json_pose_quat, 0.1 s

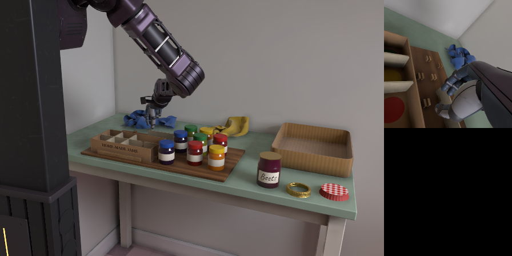R 502 -106 899, 6 8 -100, 78 62 10, 22, tips 13 22 104, 19 56 106, 5 57 105, -8 33 55, -18 32 50. Base. Camera -751 -594 1315, 92 24 -30, 26 -97 3
{"arm": {"position": [0.502, -0.106, 0.899], "rotation": [0.010, 0.433, 0.900, 0.048], "gripper": 0.022, "thumb": [0.013, 0.022, 0.104], "index": [0.019, 0.056, 0.106], "middle": [0.005, 0.057, 0.105], "ring": [-0.008, 0.033, 0.055], "little": [-0.018, 0.032, 0.050]}, "base": [0.000, 0.000, 0.000]}

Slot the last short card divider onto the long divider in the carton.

{"arm": {"position": [0.522, -0.124, 0.890], "rotation": [0.016, 0.582, 0.812, 0.040], "gripper": 0.023, "index": [0.019, 0.057, 0.106], "little": [-0.017, 0.032, 0.049]}}
